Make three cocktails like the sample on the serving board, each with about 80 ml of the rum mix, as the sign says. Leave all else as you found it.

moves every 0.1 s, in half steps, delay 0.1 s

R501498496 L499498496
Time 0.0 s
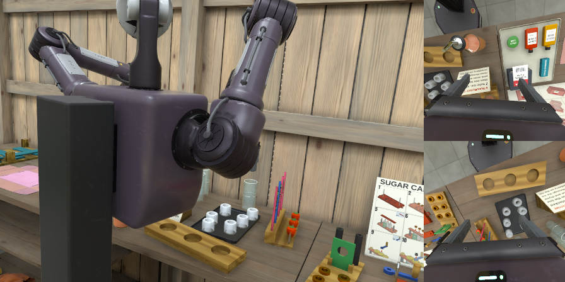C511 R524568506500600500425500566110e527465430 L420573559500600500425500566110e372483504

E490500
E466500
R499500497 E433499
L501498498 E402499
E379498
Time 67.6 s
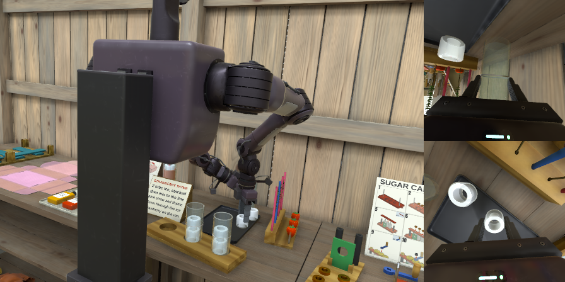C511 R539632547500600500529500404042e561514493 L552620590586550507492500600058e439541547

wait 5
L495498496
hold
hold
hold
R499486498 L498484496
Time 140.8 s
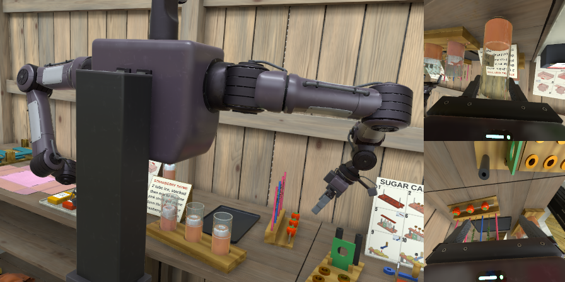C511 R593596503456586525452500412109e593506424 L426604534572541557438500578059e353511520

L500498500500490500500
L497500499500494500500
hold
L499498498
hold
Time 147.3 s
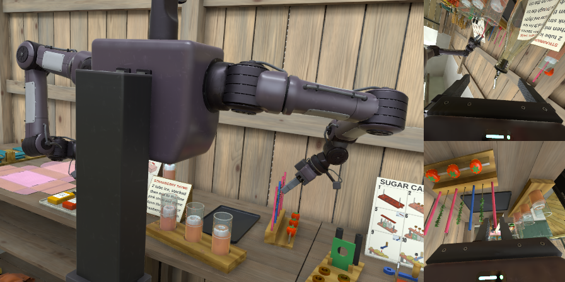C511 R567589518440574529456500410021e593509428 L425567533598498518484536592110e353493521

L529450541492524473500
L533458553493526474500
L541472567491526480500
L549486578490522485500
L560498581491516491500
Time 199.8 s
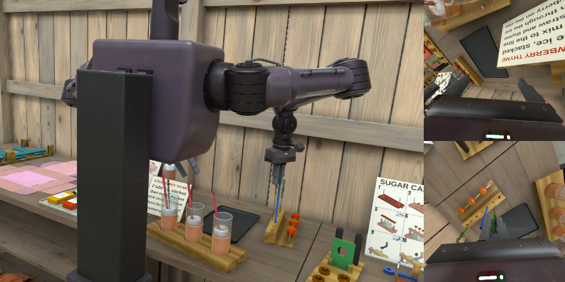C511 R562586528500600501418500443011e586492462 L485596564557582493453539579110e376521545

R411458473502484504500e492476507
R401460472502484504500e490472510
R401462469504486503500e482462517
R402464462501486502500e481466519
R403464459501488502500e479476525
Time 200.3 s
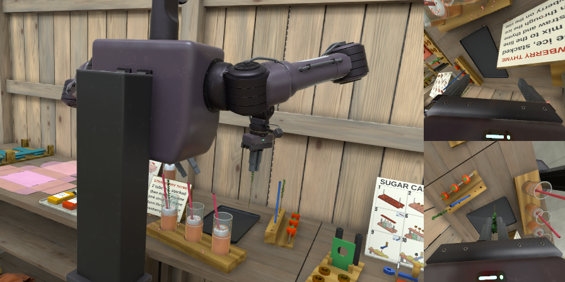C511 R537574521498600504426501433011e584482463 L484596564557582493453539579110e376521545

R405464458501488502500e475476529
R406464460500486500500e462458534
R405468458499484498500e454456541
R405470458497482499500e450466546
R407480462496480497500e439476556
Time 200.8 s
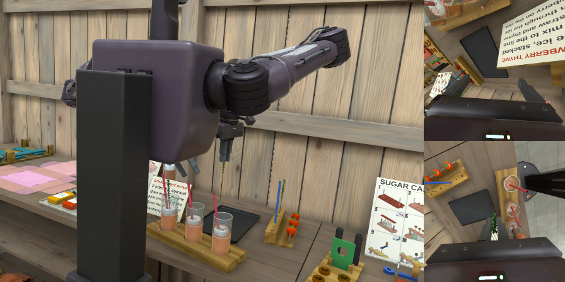C511 R511565510498600504436502423011e574472472 L484596564557582493453539579110e376521545

R414494467495480496500e430484560
R437502475495484496500
R460504485496490497500
R484502491
hold
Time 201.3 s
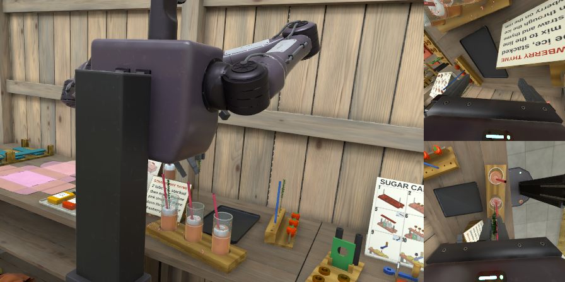C511 R492564504502600500448501415011e559468485 L484596564557582493453539579110e376521545

R503500496500500500500
hold
hold
hold
hold
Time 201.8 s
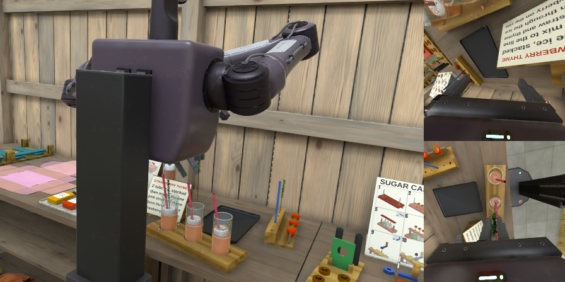C511 R493564504502600500448501415011e558468486 L484596564557582493453539579110e376521545

hold
hold
hold
R503498496
hold
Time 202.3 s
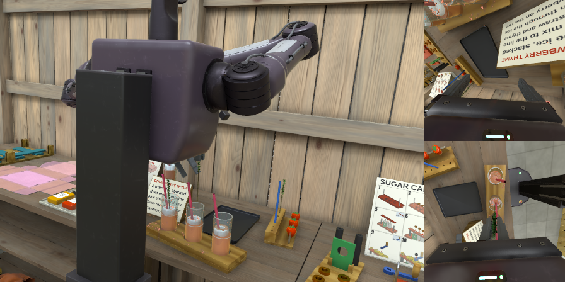C511 R493564504502600500448500415011e558468486 L484596564557582493453539579110e376521545

hold
R503512496
R503526496
R501542497501500502500
R502554499
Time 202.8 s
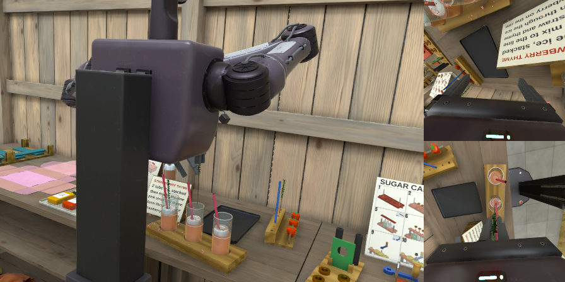C511 R493568504502600500448501415011e558469487 L484596564557582493453539579110e376521545

R502554499501500502500
R501548497
R501548497500500500500
R498552496499500498500e482526521
R499554498498500496500
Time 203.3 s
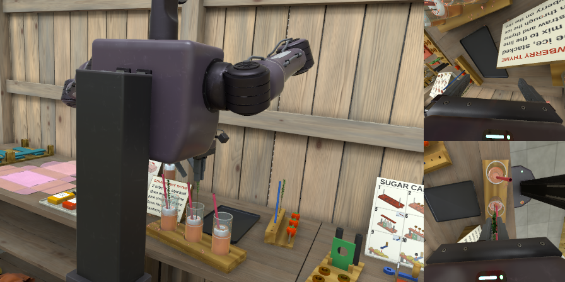C511 R493583504501600499448500415011e557478492 L484596564557582493453539579110e376521545

R497554499
R499550498501500497500
R501542497501500497500
R498530496499500498500
R498520496499500498515
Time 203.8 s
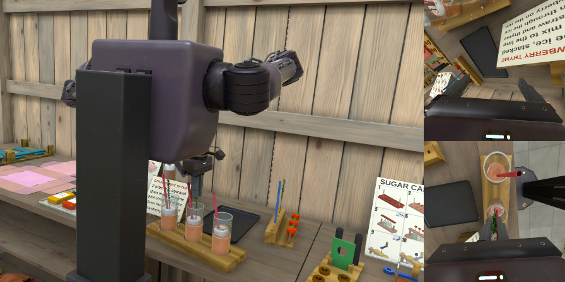C511 R493597504504600498448500415011e552487498 L484596564557582493453539579110e376521545

R501510497
hold
hold
hold
hold
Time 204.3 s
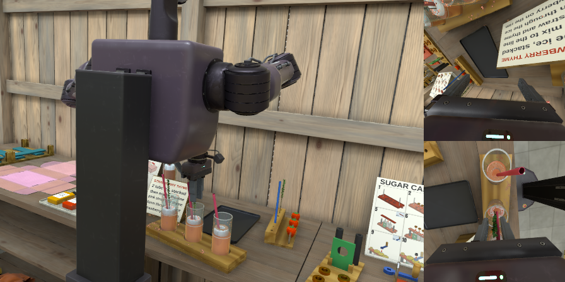C511 R492599505505600498448500415026e550489499 L484596564557582493453539579110e376521545

hold
hold
hold
R499484498
R501468497501500502500
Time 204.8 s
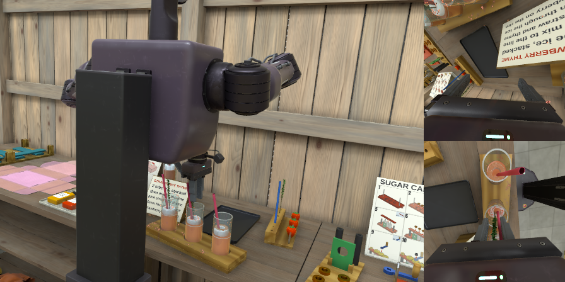C511 R492598505505600498448501415026e550489499 L484596564557582493453539579110e376521545

R507448501502500504500e521462480
R519436506503500505500
R550452521508504511500
R580478534513506520500
R593490541515506524500
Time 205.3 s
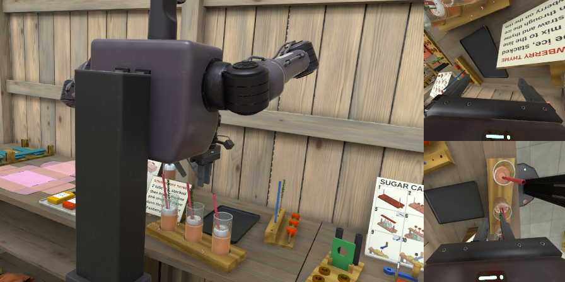C511 R500586509497600503446501416026e561480490 L484596564557582493453539579110e376521545

R592492544518506524500e593510390
R587490548518506524500
R585488552517506523500
R585488552516506521500
R587488551516506521500
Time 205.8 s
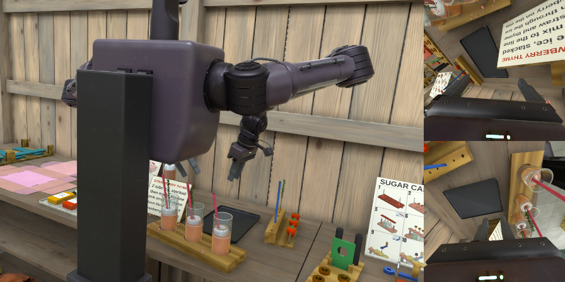C511 R525583522475595519441501419026e585484461 L485596564557582493453539579110e376521545

R588488550515506519500e520514444
R590488549514506517500
R588488550513504516500
R587492548512504514500
R587494548511504512500
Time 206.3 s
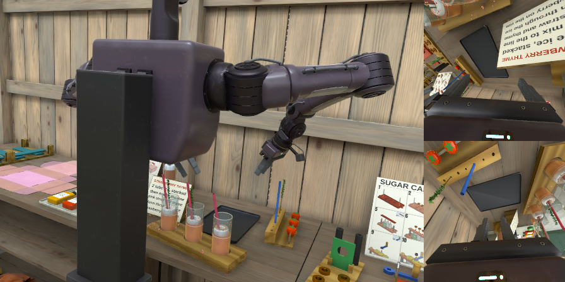C511 R550580537460586532437500422026e591489446 L485596564557582493453539579110e376521545

R587502548509504513500
R584516550509504513500
R580528550510504510500e490524549
R570540549509504509500e487534555
R558544544508502507500e488544557
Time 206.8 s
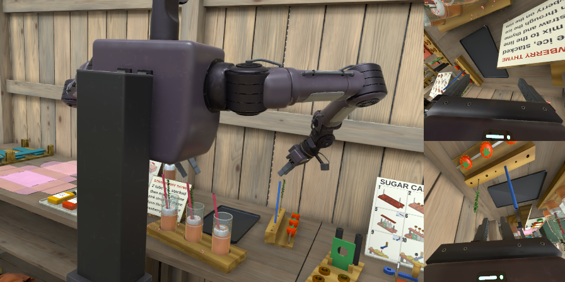C511 R574585551452577541435500424026e591495451 L485596564557582493453539579110e376521545

R539536529505502504500
R523522517504502503500
R507510505
R500500500
hold
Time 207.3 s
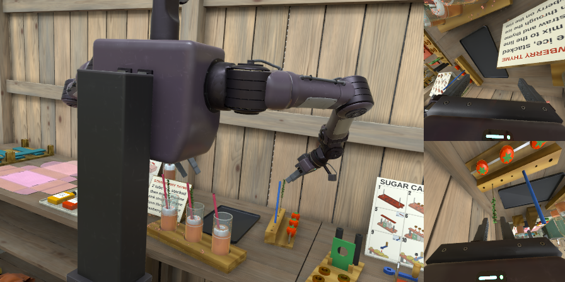C511 R582592557449574544434500425026e588503460 L485596564557582493453539579110e376521544

hold
hold
hold
hold
R496498497
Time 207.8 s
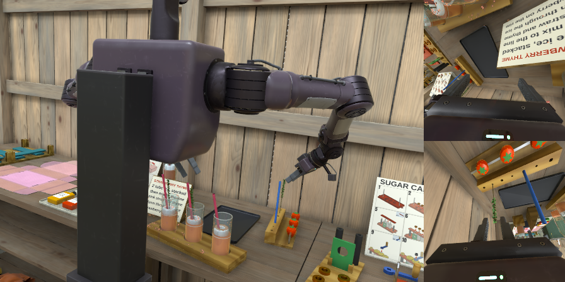C511 R582592558449574544434500425026e588503460 L485596564557582493453539579110e376521545

hold
R497498499
hold
hold
R494508501
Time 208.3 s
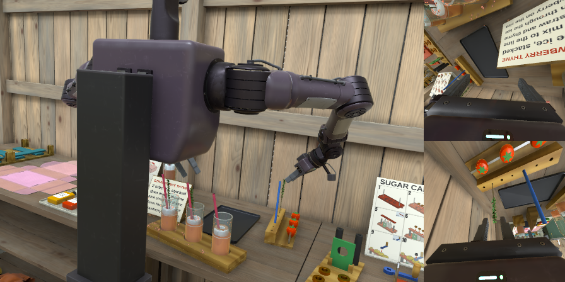C511 R581592558450574544434500425026e588503460 L485596564557582493453539579110e376521545

R489518506
R482526512
R477532517500502500500
R480528513
R484520509
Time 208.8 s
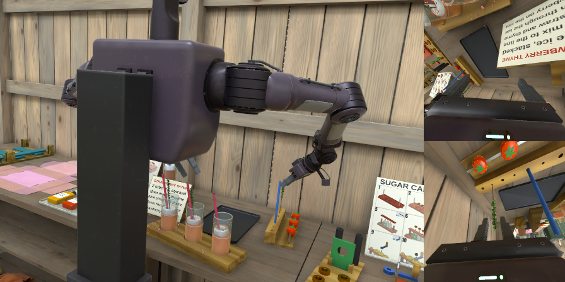C511 R577599561450574544434500425026e586507464 L485596564557582493453539579110e376521545

R491508505
hold
hold
R500498496500500500484
hold
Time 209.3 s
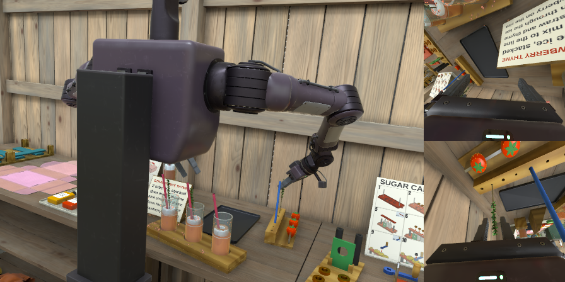C511 R576601562450574545433500425026e585509466 L485596564557582493453539579110e376521545

hold
hold
hold
hold
hold
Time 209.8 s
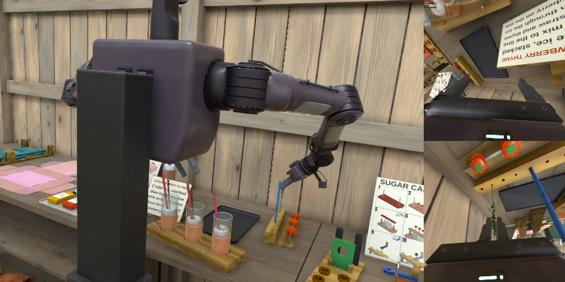C511 R576601562450574545433500425011e585509465 L485596564557582493453539579110e376521545

hold
hold
hold
hold
hold
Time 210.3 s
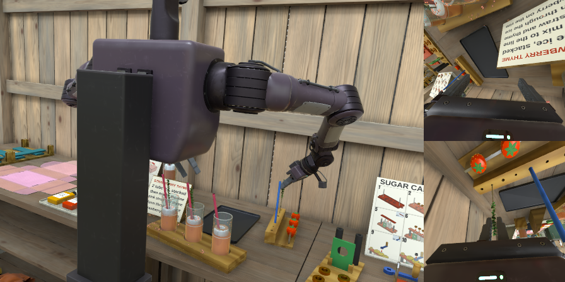C511 R576601562450574545433500425011e585509465 L485596564557582493453539579110e376521545

R499484498
R499468498
R499448498
R497434495
R489432488500496500500
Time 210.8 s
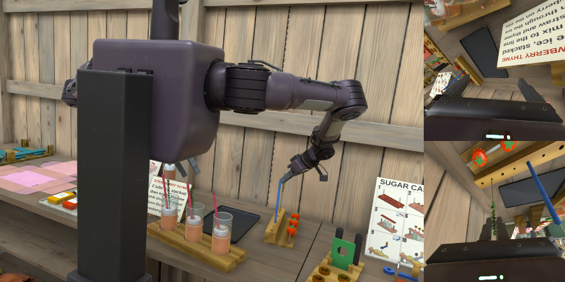C511 R576593562450574545433500425011e586505464 L485596564557582493453539579110e376521545

R479440477499490498500
R457450458501480497500e508458477
R436458437502472499500e510460467
R428462425502468499500
R429464423502468499500
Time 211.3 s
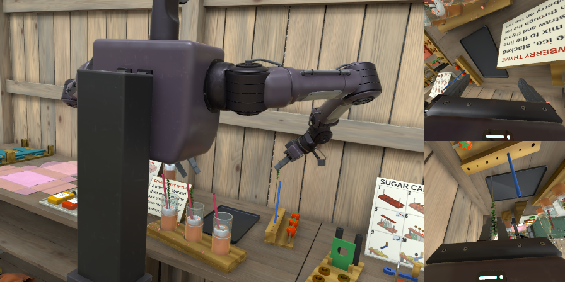C511 R565578552444575537447502415011e589494455 L485596564557582493453539579110e376521545

R429466420500468500500e505484468
R433466418499468498500
R435466417499468498500
R436468416500468500500e503492469
R435470414500466500500e502498474
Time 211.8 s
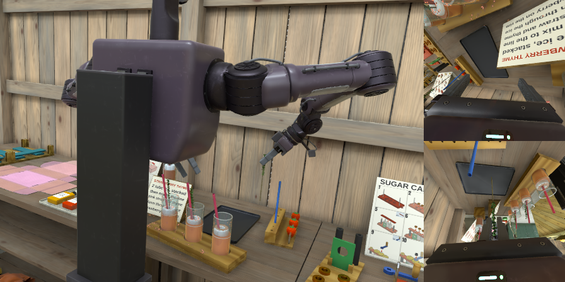C511 R546569530437575519474503403011e591488443 L485596564557582493453539579110e376521545

R434472415500464500500
R432474416498464501500
R432478416497464499500
R432484416497464499500
R432490416497466499500e497486506
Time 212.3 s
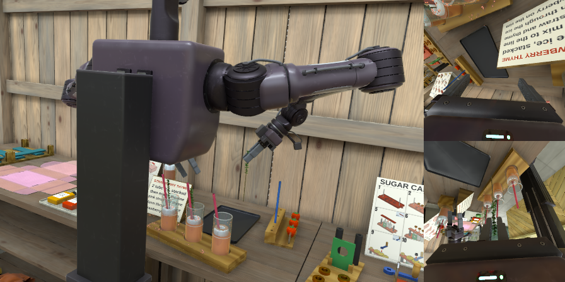C511 R528562507435576497508502400011e592487436 L485596564557582493453539579110e376521545

R438498420496470500500e498486508
R446504425496474500500e499494510
R461506444498482501500e498496508
R476504465498488501500e500498509
R489502483
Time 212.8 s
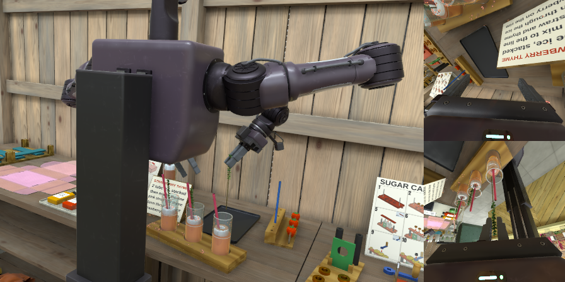C511 R514563488438576480531500405011e591484436 L484596564557582493453539579110e376521545

hold
hold
hold
hold
R498510496
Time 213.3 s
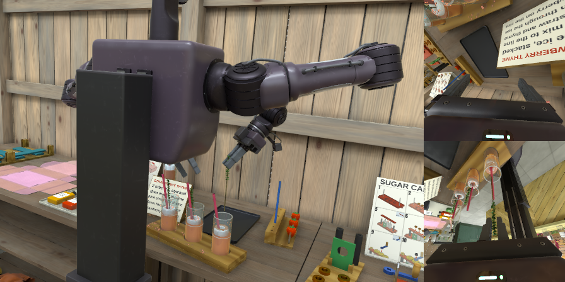C511 R513563487438576478532499405011e591485437 L485596564557582493453539579110e376521545

R498524496
R499542498502500499500
R499554498
R498552496e504532520
R499548498502502499500
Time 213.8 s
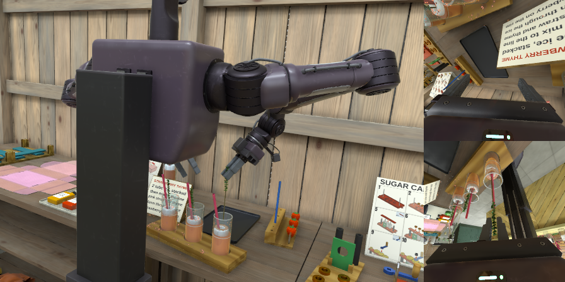C511 R513573487438576479532499405011e591488440 L485596564557582493453539579110e376521545

R498548496
R498552496503500496500
R496556497502500495500
R496556497
R497550499501500497500e498532522
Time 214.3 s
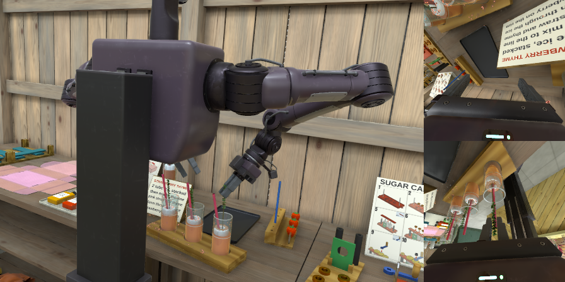C511 R512588487440577480532500405011e592495446 L485596564557582493453539579110e376521545

R497540499501500497500e498530517
R498530496501500497500
R498520496501500497515
R498510496
hold
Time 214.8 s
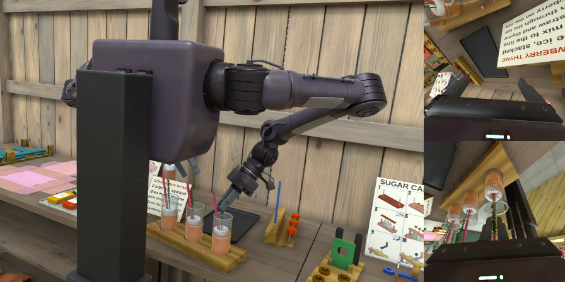C511 R512597487442579480532499405011e591501450 L485596564557582493453539579110e376521545

hold
hold
hold
hold
hold
